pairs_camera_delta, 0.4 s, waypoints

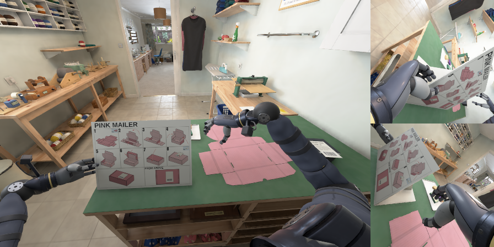R 128 58 550, -19 71 67, -78 -53 34, 64, tips 15 7 124, 21 86 125, 4 87 125, -12 87 122, -27 89 109. L -382 173 540, 98 -14 13, 15 11 -98, 23, tips 15 -27 125, 21 -65 125, 4 -66 125, -13 -64 121, -28 -66 110. Base. Head -25 35. Camera 557, 0 -82 -57

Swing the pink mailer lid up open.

R: grip=+1 thumb thumb_x=+0 thumb_y=+0 thumb_z=+0 index index_x=+0 index_y=+0 index_z=+0 middle middle_x=+0 middle_y=-1 middle_z=+0 ring ring_x=+0 ring_y=+0 ring_z=+0 little little_x=+0 little_y=+0 little_z=+0 | L: position x=-52 y=-4 z=-16 grip=+7 thumb thumb_x=+0 thumb_y=+3 thumb_z=-1 index index_x=+0 index_y=-4 index_z=+0 middle middle_x=+0 middle_y=-4 middle_z=+0 ring ring_x=+0 ring_y=-6 ring_z=+0 little little_x=+0 little_y=-5 little_z=+0 | base forward=+0 left=+0 turn_left=+0.0
